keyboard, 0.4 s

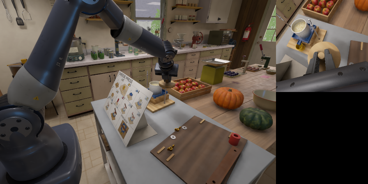R 163 260 696, 23 77 60, 94 -1 -35, 17. Base. Camera 541, -1 43 90, 100 1 0

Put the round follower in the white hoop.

> a10 r10 w97 x6
